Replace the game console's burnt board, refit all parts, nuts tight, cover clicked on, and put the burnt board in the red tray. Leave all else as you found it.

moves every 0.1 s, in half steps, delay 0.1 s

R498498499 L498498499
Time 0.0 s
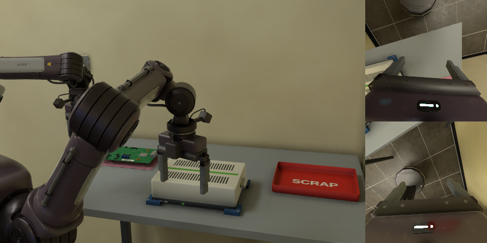C517 R500609476500600500579500439110e469543407 L420612565500600500421500561110e349542534

R498496499 L498496499
R498488499e501490505 L497490498e503492502
R497478498e502478504 L496478500e502480504
R496468500e502468504 L496468500e503468502
R496460500e501462505 L497460498e504462500
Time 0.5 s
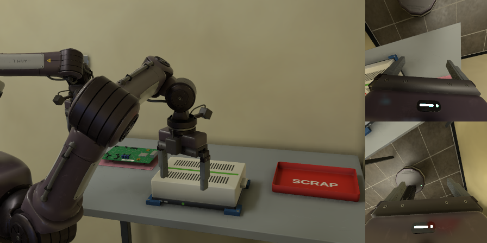C517 R500606476500600500579500439110e469541407 L420608565500600500421500561110e349540534

R498452499e498456508 L498452499e506458497
R498448499e495454509 L498448499e508458495
R498452499e498456508 L498454499e505460499
R497458498e501460505 L498460499e506462501
R497460498e502460504 L498460499e506462501
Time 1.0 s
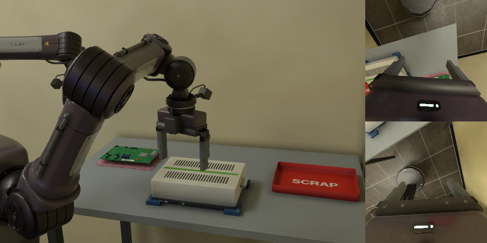C517 R500593476500600500579500439110e468529407 L420595565500600500421500561110e349529533

R497458501e501460505 L497458498e504460500
R497460501e503460506 L497460498e503462502
R497458498e501460505 L496460500e503462502
R497460498e502460504 L497460501e503462502
R497458498e501458505 L498458499e504460500
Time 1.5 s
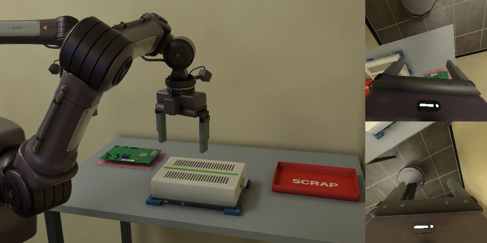C517 R500582476500600500579500439110e468518407 L420584565500600500421500561110e349518533

R498460499e504460505 L497460498e503460502
R497458501e503458506 L497460498e503460502
R496458500e501458505 L498458499e505460503
R497454498e500456504 L497456501e507460500
R497456498e501458505 L496458500e504460500
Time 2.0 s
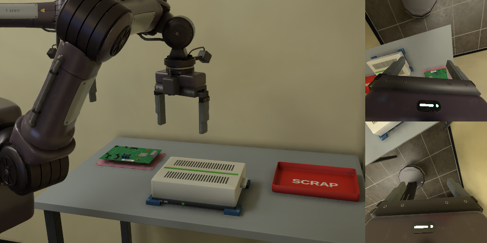C517 R500570476500600500579500439110e468507407 L420573565500600500421500561110e349506533

R498458499e501458505 L497458498e504460500
R498458499e503458506 L497458498e504460500
R496458500e503458506 L498458499e506460501
R496458500e501458505 L498458499e505460503
R497460498e504458505 L496460500e504460505
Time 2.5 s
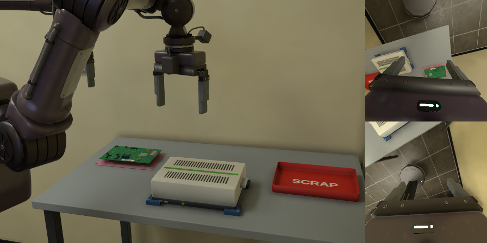C517 R500559476500600500579500439110e468495407 L420562565500600500421500561110e349495533

R497468498e508462502 L496468500e500462507
R498478499e508472502 L497478498e500474507
R498488499e504486505 Le504488505
Re501498505
hold
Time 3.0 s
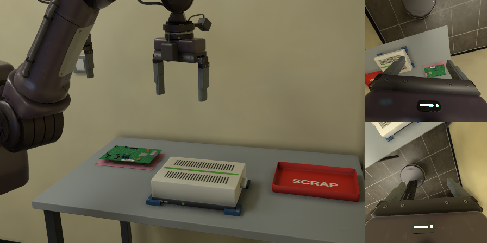C517 R500553476500600500579500439110e469487407 L420556565500600500421500561110e349486535

hold
hold
L497496498
hold
R497496498
R495494497502498501500
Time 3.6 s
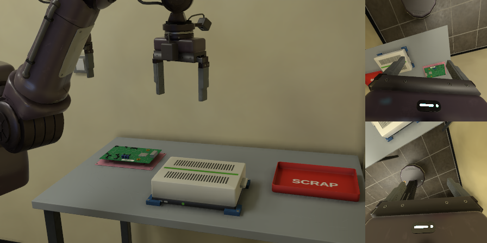C517 R500553476500600500579500439110e469487407 L420555565500600500421500561110e349486534

R494492494503496502500
R492492490505494503500e494498490
R491490488507492504500e490498485
R489488487509490505500e490500482
R489486484509488505500e489502479
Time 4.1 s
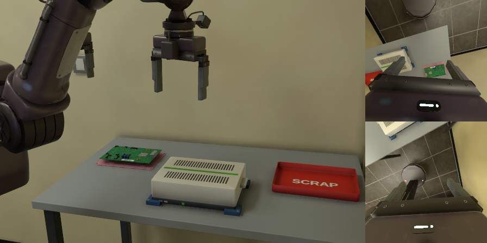C517 R499551475497600504582504443110e468487403 L420555565500600500421500561110e349486534

R487484483510486506500e488504477
R485484482512484507500e487506471
R482484480514482508500e486506469
R480482479517480507500e484510465
R477480480518478508500e483514462
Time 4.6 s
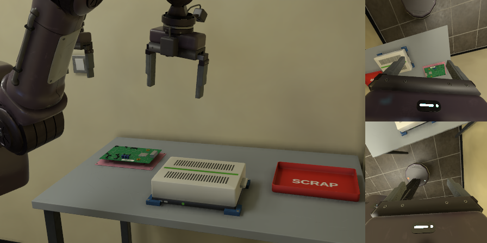C517 R496548470490599514588515456110e464489394 L420555565500600500421500561110e349486534

R474480478520476509500e484516460
R470480475523472509500e484520456
R468480476525470508500e483524455
R465480477528468507500e483528455
R461480475530464508500e484532453
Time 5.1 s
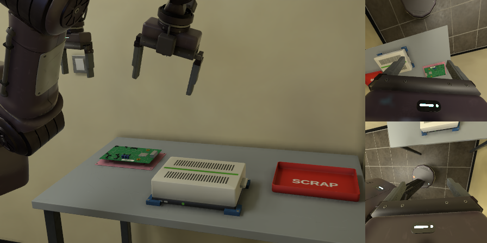C517 R489543464476593530594529484110e458495381 L420555565500600500421500561110e349486534

R457480475533462508500e485538454
R454478475535460507500e485544454
R452478476539458505500e487548455
R452478476542456504500e491552457
R451480473544456505500
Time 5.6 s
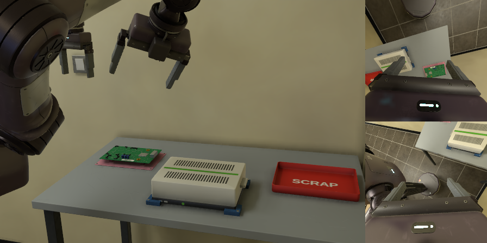C517 R478537457457578546590533529110e453506368 L420555565500600500421500561110e349486534

R455484473545458503500
R464486479545462503500
R472490488543466507500
R483496497539472509500
R492502509536476510500 L497500501
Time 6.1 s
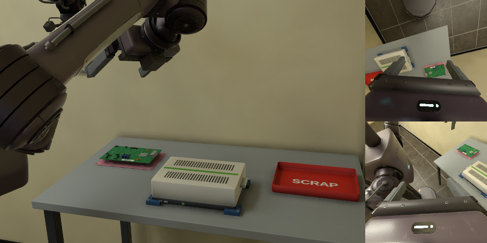C517 R468533451435554554570514570110e455525359 L420555565500600500421500561110e349486534

R496506523529480510500
R496510537521484512500
R495512548513484513500
R488512556507482509500e581540555
R480512560501482503500e583524568
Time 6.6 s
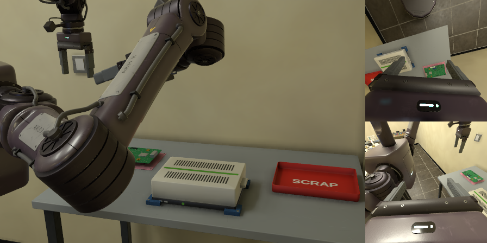C517 R468536459420532551554501584110e473545363 L421555565500600500421500561110e349486534

R472514563497482498500e576510573
R466516561494482494500e567498575
R461516558490482489500e559484577
R460518555489484484500e551470579
R460522551486486480500e541458576
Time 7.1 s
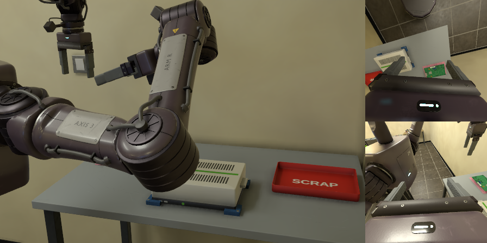C517 R461540476413536534538504592110e493546383 L420556565500600500421500561110e349486534

R464526546484488476500e532446572
R469528540482492471500e520436568
R475530534482494468500e511430560
R483530529483498466500e500428556
R491528523484500465500e490426548
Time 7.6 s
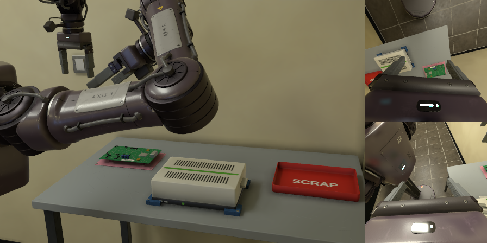C517 R453548488422560517530511595110e500531401 L420555565500600500421500561110e349486534

R501526517485502463500e482424543
R511524513485506463500e476426537
R520520509485508463500e470430531
R526516506487508462500e464432525
R530512501489510463500e461436519
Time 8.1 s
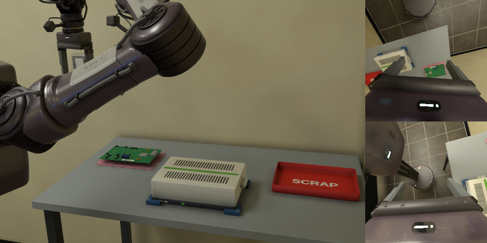C517 R456555493447585508537515592110e494512411 L420555565500600500421500561110e349486534

R533506499490510466500e460442516
R535500495491510469500e460448513
R536496494492512470500e459454511
R537494492493512473500e461460507
R534492490495512476500e464464506
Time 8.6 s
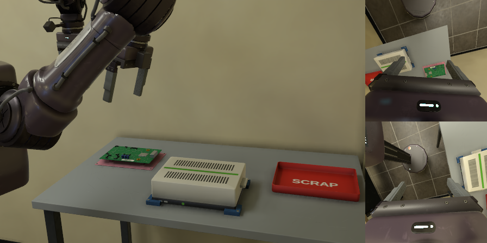C517 R466557493476597503550509586110e484497414 L420555565500600500421500561110e349486534

R529490490496510479500e467470504
R525488489497508482500e471476506
R521488492498508485500e475480506
R517490494498506487500e480484507
R511494493499504490500e485488505
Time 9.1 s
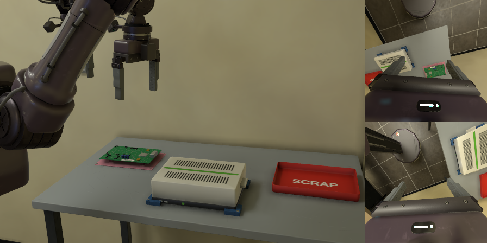C517 R474554491495600501559502581110e475489414 L420555565500600500421500561110e349486534

R506496494499502495500
hold
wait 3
R497498498
R495498497
R494498499
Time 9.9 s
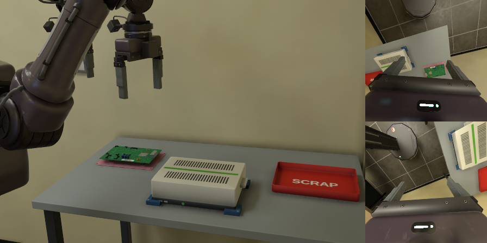C517 R476553490500600500561500579110e473488414 L420555565500600500421500561110e349486534

hold
R497498498
hold
B501499501
B505496503
B511490507
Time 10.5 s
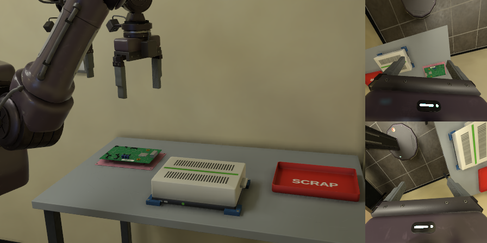C517 R476553490500600500561500580110e473488414 L420555565500600500421500561110e349486534

B518484512
B525477517
B532472520
B538467524
B542464527
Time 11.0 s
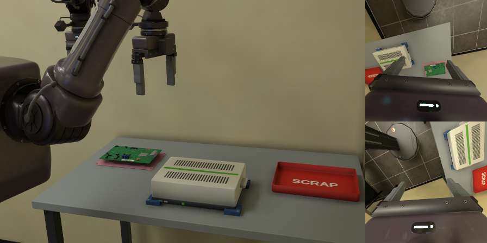C517 R488553498500600500557500582110e489488422 L428555570500600500418500557110e360486536

B545461530
B548459531
B551457533
B552456534
B551456533
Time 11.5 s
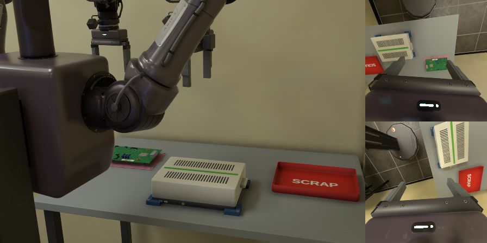C517 R514553518500600500547500588110e524488443 L446555583500600500412500547110e382486541

B550457532
B548459531
B544462529
B540465526
B535470523
